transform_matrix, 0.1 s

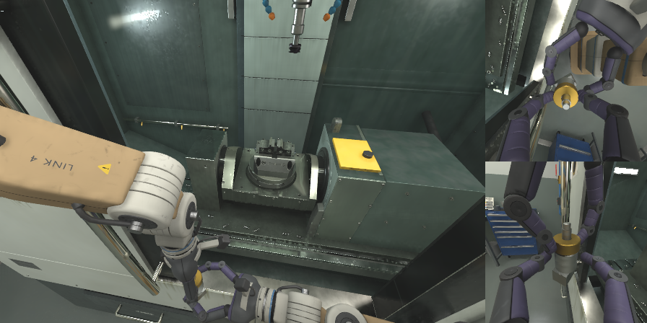R 308 28 1101, 53 83 -16, 84 -53 0, 46, tips 0 -32 146, 0 31 147. L 310 33 1132, 0 0 -100, -100 -1 0, 32, tips 0 24 145, 0 -24 146. Base. Head -15 40. Camera 97 -24 1628, 74 -20 -64, -26 -97 0
right matrix: 0.090 0.845 0.527 0.308 0.135 -0.535 0.834 0.028 0.987 -0.004 -0.162 1.101; gripper: 0.046; thumb: 0.000 -0.032 0.146; index: 0.000 0.031 0.147
left matrix: 0.014 -1.000 -0.001 0.310 -1.000 -0.014 0.002 0.033 -0.002 0.001 -1.000 1.132; gripper: 0.032; thumb: 0.000 0.024 0.145; index: 0.000 -0.024 0.146
base: 0.000 0.000 0.000
head: -0.262 0.696

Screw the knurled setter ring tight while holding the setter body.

right matrix: 0.090 0.845 0.527 0.308 0.135 -0.535 0.834 0.029 0.987 -0.004 -0.162 1.100; index: 0.000 0.032 0.146
left matrix: 0.015 -1.000 -0.001 0.309 -1.000 -0.015 0.002 0.033 -0.002 0.001 -1.000 1.135; gripper: 0.017; thumb: 0.000 -0.006 0.130; index: 0.000 0.020 0.120
